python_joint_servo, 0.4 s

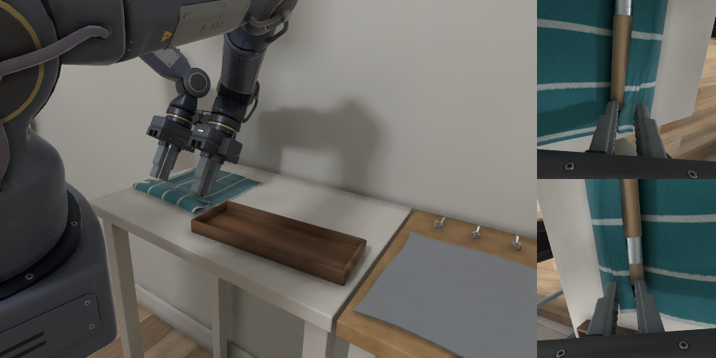R joints -13 82 24 58 -29 83 -49, 447 62 32, -50 -4 -87, 87 6 -50, 16. L joints 13 60 14 82 -30 73 -65, 437 201 32, -50 -4 -87, -86 -7 50, 16. Torso joints 536. Camera 43 -472 296, 71 62 -34, 66 -75 3
right.servo_j([-0.233, 1.429, 0.416, 1.006, -0.506, 1.444, -0.864])
right.gripper.move(0.016)
left.servo_j([0.227, 1.056, 0.247, 1.427, -0.525, 1.274, -1.133])
left.gripper.move(0.016)
torso.move(0.536)

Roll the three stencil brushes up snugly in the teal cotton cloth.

right.servo_j([-0.249, 1.414, 0.417, 0.943, -0.508, 1.489, -0.884])
right.gripper.move(0.026)
left.servo_j([0.212, 1.034, 0.255, 1.378, -0.519, 1.314, -1.146])
left.gripper.move(0.026)
